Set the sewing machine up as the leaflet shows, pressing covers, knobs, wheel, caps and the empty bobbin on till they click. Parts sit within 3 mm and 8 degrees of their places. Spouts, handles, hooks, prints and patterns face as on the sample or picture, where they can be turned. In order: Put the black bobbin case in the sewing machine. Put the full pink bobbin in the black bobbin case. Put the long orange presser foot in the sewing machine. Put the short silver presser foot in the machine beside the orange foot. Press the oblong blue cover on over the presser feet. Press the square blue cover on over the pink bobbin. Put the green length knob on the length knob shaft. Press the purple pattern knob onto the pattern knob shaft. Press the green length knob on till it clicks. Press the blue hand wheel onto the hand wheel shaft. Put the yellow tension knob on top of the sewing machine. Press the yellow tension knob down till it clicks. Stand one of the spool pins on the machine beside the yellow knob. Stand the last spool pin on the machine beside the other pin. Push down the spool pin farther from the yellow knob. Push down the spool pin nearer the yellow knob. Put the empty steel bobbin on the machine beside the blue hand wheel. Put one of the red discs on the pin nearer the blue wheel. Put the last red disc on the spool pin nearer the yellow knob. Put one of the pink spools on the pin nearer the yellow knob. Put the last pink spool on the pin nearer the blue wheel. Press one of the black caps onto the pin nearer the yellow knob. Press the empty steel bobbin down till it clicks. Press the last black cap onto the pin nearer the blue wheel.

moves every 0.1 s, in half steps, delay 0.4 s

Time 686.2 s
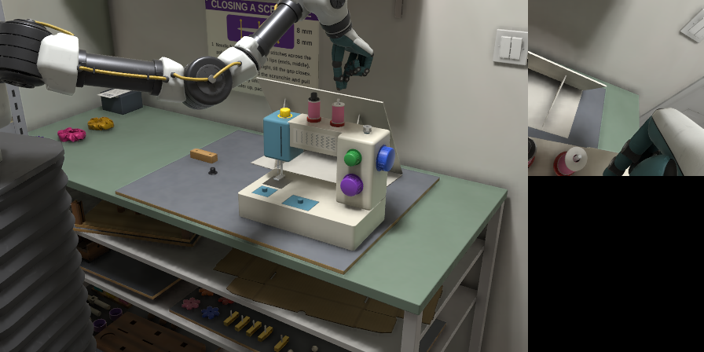C525 R544597587487599496581512557000t515537625i517549625m506543574r490540566l479539559e467581541

R513512491502500496500
R530530483502500492500
R548550474504502486500t500504499
R555558468504502482500
R548550467505502485500r500500499
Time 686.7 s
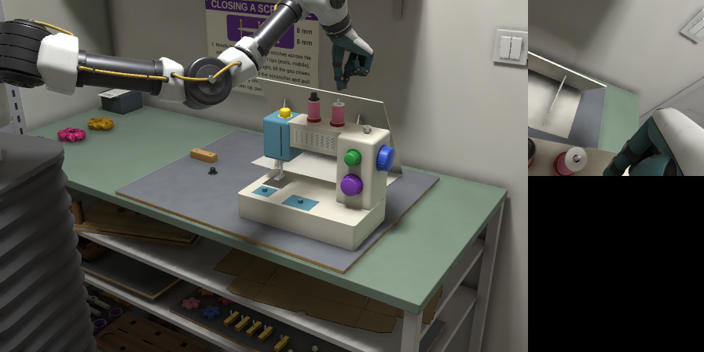C525 R544597587488599497581512557000t515537625i517549625m506543574r490540566l479539559e467581541

R533534478503502488500
R515516487
Rt500503499
R495496497501500498500
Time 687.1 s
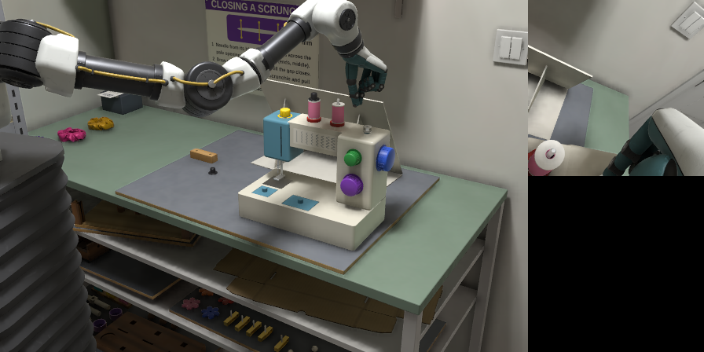C525 R554607582496600499583504556000t515537625i517549625m506543574r490540566l479539559e467583537

hold
hold
Rt500504499m500500499l500500499
hold
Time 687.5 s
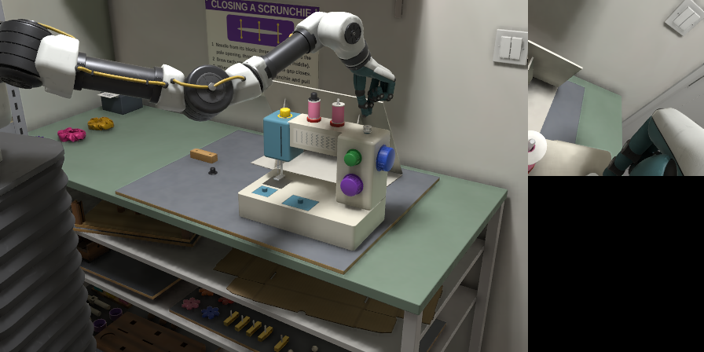C525 R558611580500600500583500556000t515537625i517549625m506543574r490540565l479539559e467584535

hold
hold
hold
hold
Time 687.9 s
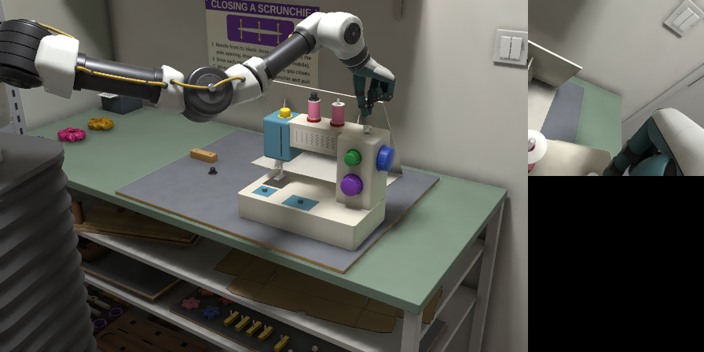C525 R558611580500600500583500556000t515537625i517549625m506543573r490540565l478539559e467584534

hold
Rt500503499
R496498498
R497508501499500502500
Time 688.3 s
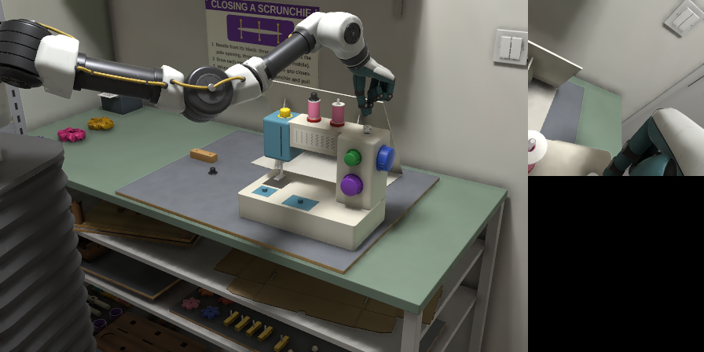C525 R558611580500600500583500556000t515537625i517549625m506543573r490540565l478539558e467584534

R499520502498500504500t500504499
R500526504496500505500r500500499l501501500
R501526503496500505500m500500499
R497524501
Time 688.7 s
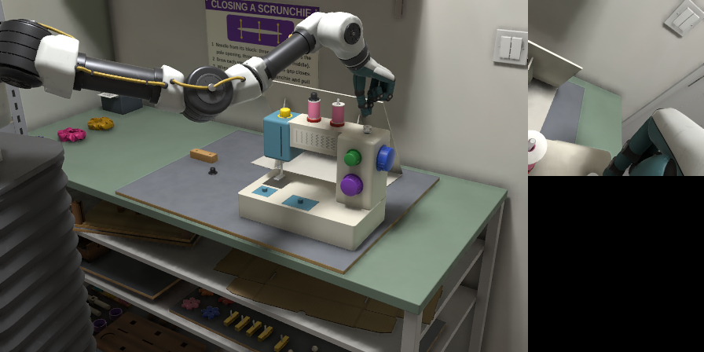C525 R558611580500600500583500556000t515537625i517549625m506543573r490540565l478539558e467584534

R495522497i500501500
R492518494
R490520493t500506498i500499500
R488528492t501510497i501494498l500500499
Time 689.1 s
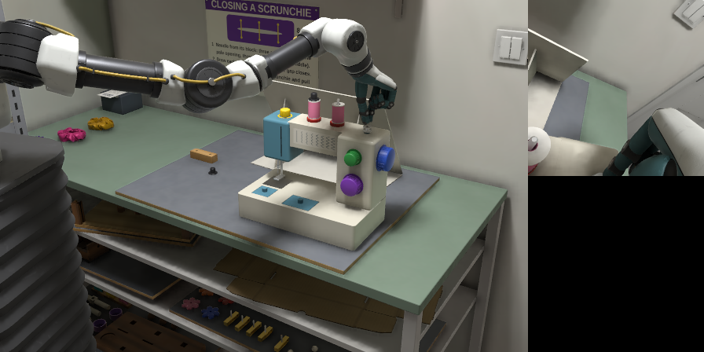C525 R559616581496600498583504556000t515537625i517549625m506543572r490540564l479539558e467582539

R488532492t503522491i505477488m500500497r500500497l500500498
R490534493i505475488
Rt503521491m500500497r500500497l501500498
Rt503519492m500500497r500500497l501501498
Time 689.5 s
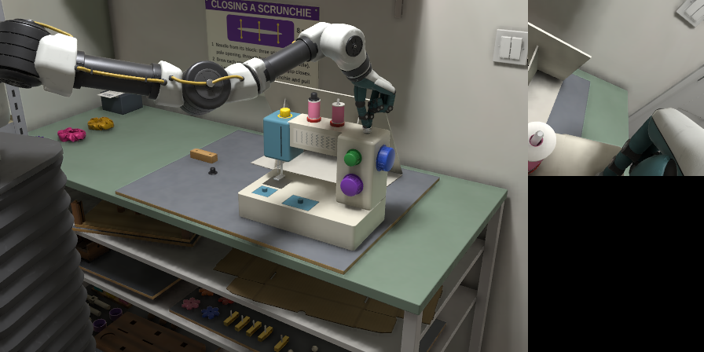C525 R558618581498600498583503556000t515539624i517551625m506543572r490540564l479540558e467583539

Rm500500497l500501498
hold
Rm500500497r500501497l500500498
hold
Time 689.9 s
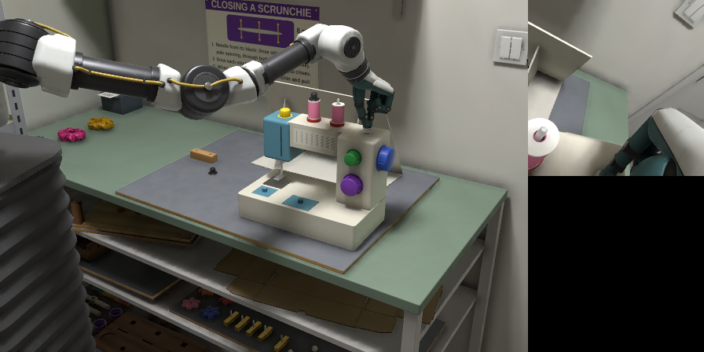C525 R557618581498600499583502556000t515543623i516553626m506543568r490540561l479540555e467585537

hold
R496524498m500501498r500501499l500501498
R500514500
R502506501
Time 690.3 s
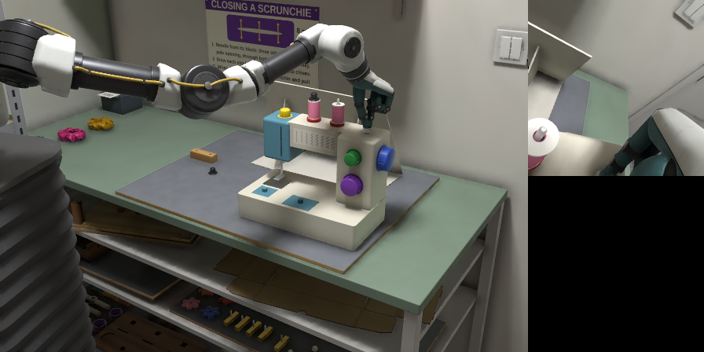C525 R557618581498600499583502556000t515543623i516553626m506543565r490541558l479541553e467584537

R501496503i505473487m500501499r499501499
R500482500
R498466499
R495454497i504479490r500501499
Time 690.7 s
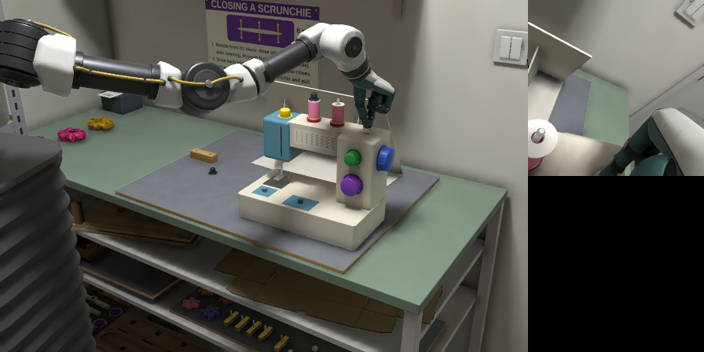C525 R558618581497600499583503556000t515542623i516552626m506544563r490542557l478541551e467583538

R492454498
R492468498
hold
hold
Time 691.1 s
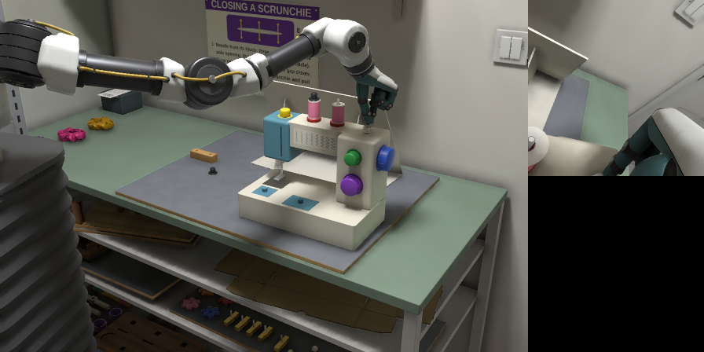C525 R559615581496600498583504556000t514542623i517550625m506545562r490542556l478541551e467581540

hold
Rt502511496i502487495m500501498r500501498l500501499
Rt501502499i501496499l500501498
Rt501501499i501497499m500500501r500500501l500500501
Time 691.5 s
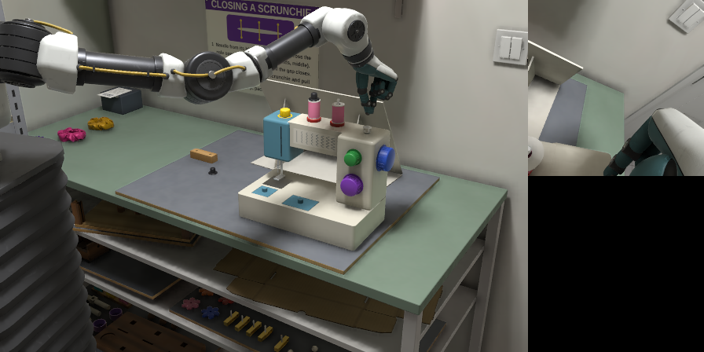C525 R559611581497600498583504556000t514542623i517550625m506545562r490543556l478541551e467578541

R491494496t501501499m500498504r500499503l501499503
Ri501497499m500498505r500498504l501498504
Rm500499504r500499503
Rm500500503r500499502
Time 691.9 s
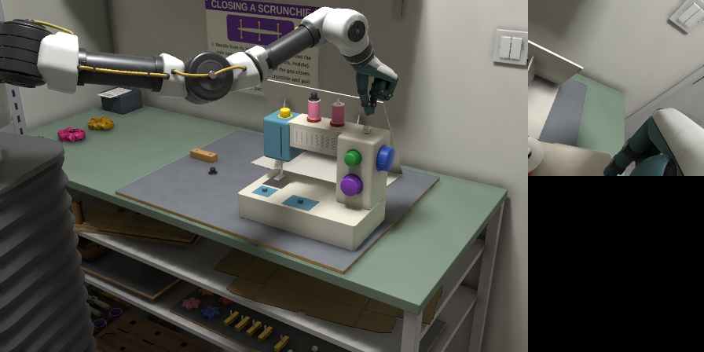C525 R559611581497600498583504556000t514540624i517551625m506546561r490544554l478542550e467578541

Rr500500502l500500501
hold
R495492497m500500501r500500501
R495482497
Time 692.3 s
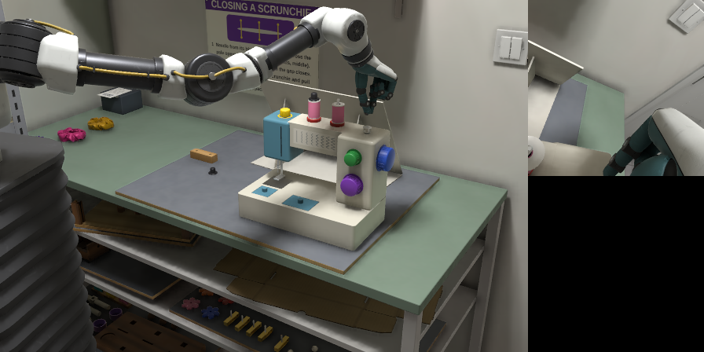C525 R558610581497600498583504556000t514540623i518551626m506544566r490542559l479540553e467579541

R493478497
hold
hold
R495496497
hold
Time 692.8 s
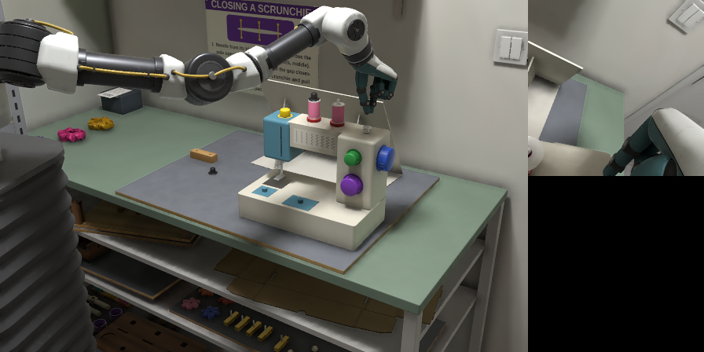C525 R559610581496600498583504556000t514540623i518551626m506544568r490542560l478540554e467578541

hold
hold
Rt500501500i500501500m500500501
Rt500490502i500513503m500499512l501500501
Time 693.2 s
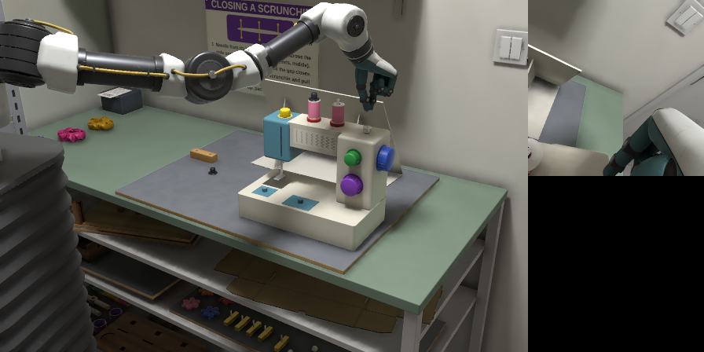C525 R558608581497600498583504556000t514540623i518551626m506544568r490542560l478540554e467578541

Rt499470503i501534503m499506534r500499502
Rt500458502i504548499m499542553r500500502l500500502
Rt501458497i505535497m500556543r500500503
Rt501474496i505519497r500500502l500500502
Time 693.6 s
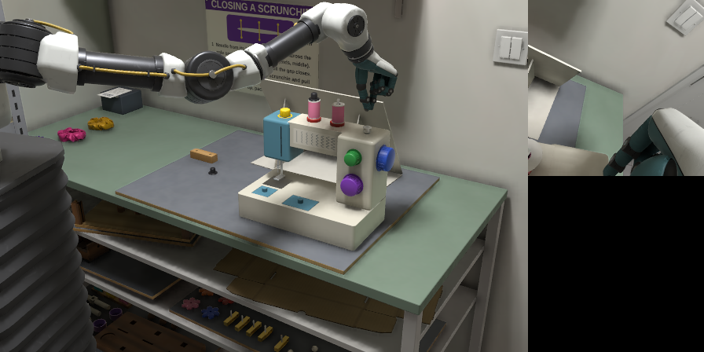C525 R558608581497600498583504556000t514540623i518552626m506544568r490542560l478540554e467578541

Rt501487497i503511497m501523503r500500502
Rm501513500r500500502l500500502
hold
Rt499500500i500501500r500499501
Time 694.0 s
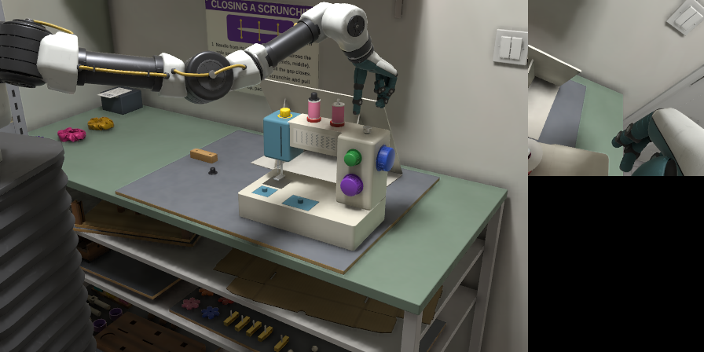C525 R558608581497600498583504556072t514500626i521596627m505577623r490541563l478540556e467578541

Rt500503501i500498501m500500499r500499501l501499501
R492492512501498498500t500517501i500488501m500489499
R487488532503496495500t500513502m500489500
R477482562504492491500t500513500i500489500m500488500
